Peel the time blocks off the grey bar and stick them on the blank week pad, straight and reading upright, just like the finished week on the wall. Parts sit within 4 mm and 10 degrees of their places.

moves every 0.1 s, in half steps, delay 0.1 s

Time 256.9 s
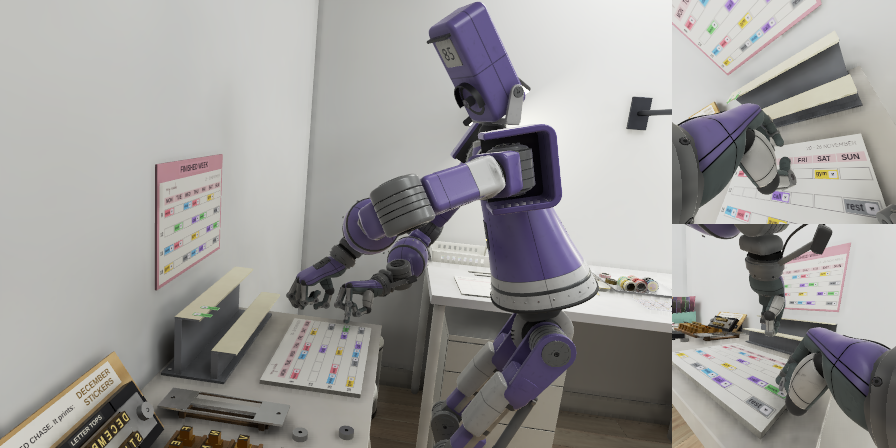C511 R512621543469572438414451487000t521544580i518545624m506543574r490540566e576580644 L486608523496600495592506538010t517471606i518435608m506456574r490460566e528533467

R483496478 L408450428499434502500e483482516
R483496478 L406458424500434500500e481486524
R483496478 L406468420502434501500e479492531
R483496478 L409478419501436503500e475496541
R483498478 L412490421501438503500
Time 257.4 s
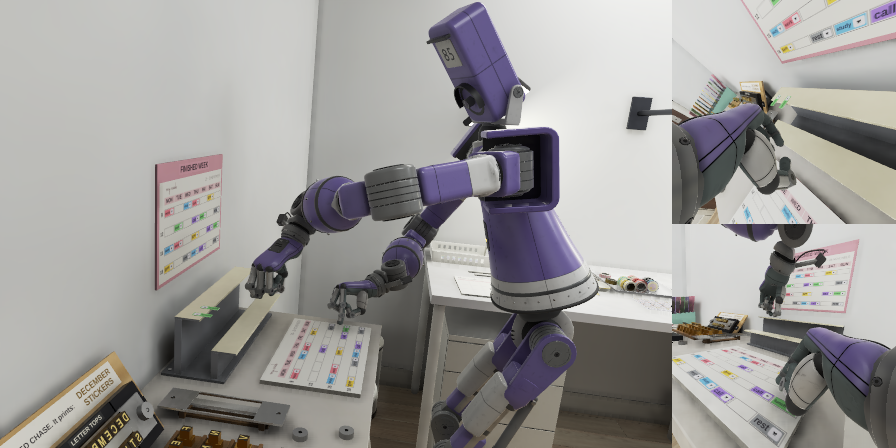C511 R507619537469572438414451487000t521544580i518545624m506543574r490540566e570581638 L461596502498600495551505586010t517471606i518435608m506456574r490460566e522529473

R485500479 L424504433499448502500
R485498479 L435510442499456502500
R486498480 L453516462499472502500
R489500484 L470518480499486502500
R492502490 L486520492
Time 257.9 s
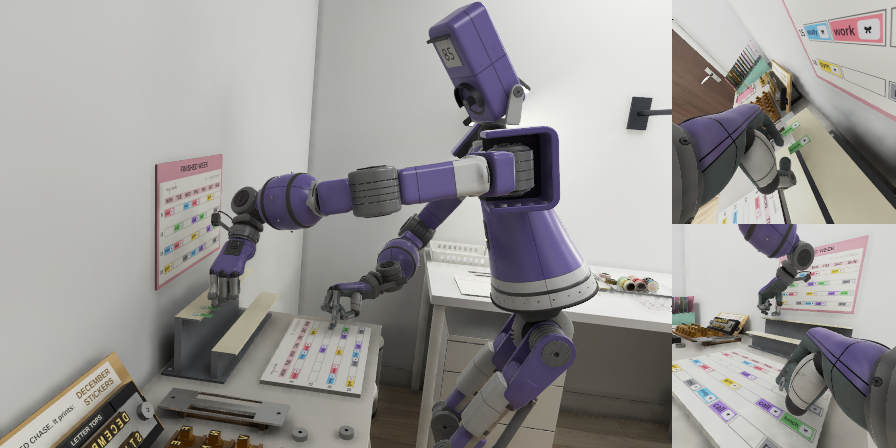C511 R504619532469572438414451487000t521544580i518545624m506543574r490540566e567581633 L445597488500600496515504599010t517471606i518435608m506456574r490460566e516532488

R494502494 L492518498
L497512501499500502500
hold
L500502500
hold
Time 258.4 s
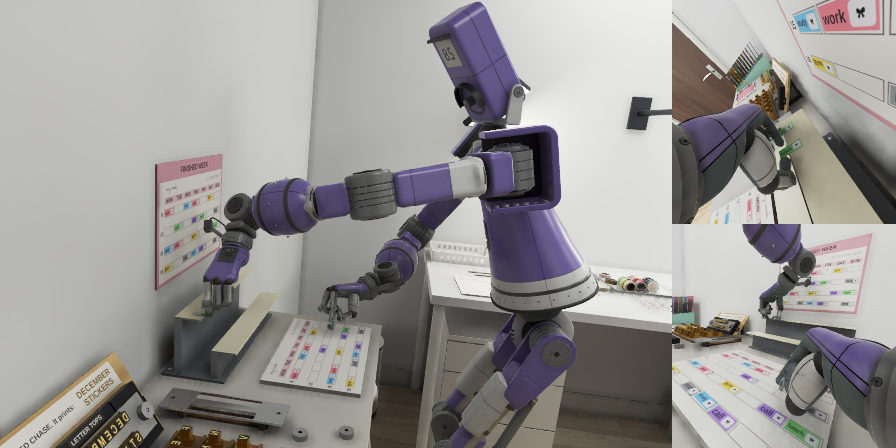C511 R503620531469572438414451487000t521544580i518545624m506543574r490540566e566581632 L443600487499600495514505599010t517471606i518435607m506456574r490460566e516534490

Lt500497500i500502500
Lt500495500i500505500
hold
Li500505500
Lt500503500i500505500
Li500505500
